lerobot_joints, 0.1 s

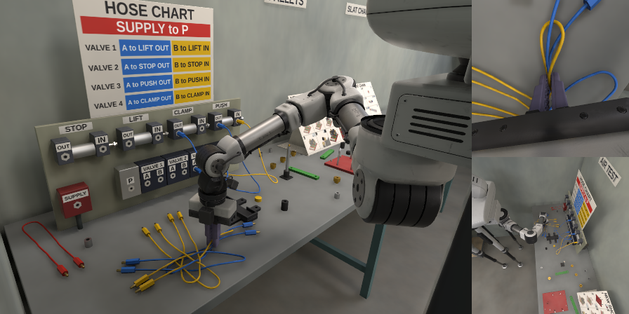R joints 49 105 -107 127 -87 68 139, 610 73 18, -1 1 -100, -90 -44 0, 6. Torso joints 611. Base. Camera 100 468 504, 69 -63 -36, -67 -74 2
{"j1.pos": 49.2, "j2.pos": 105.2, "j3.pos": -106.5, "j4.pos": 127.5, "j5.pos": -86.9, "j6.pos": 67.6, "j7.pos": 138.9, "grip.pos": 5, "t1.pos": 610.7, "forward.pos": 0.0, "left.pos": 0.0, "turn_left.pos": 0.0}

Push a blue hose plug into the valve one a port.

{"j1.pos": 49.7, "j2.pos": 104.7, "j3.pos": -106.5, "j4.pos": 125.4, "j5.pos": -86.4, "j6.pos": 68.2, "j7.pos": 120.5, "grip.pos": 5, "t1.pos": 610.8, "forward.pos": 0.0, "left.pos": 0.0, "turn_left.pos": 0.0}
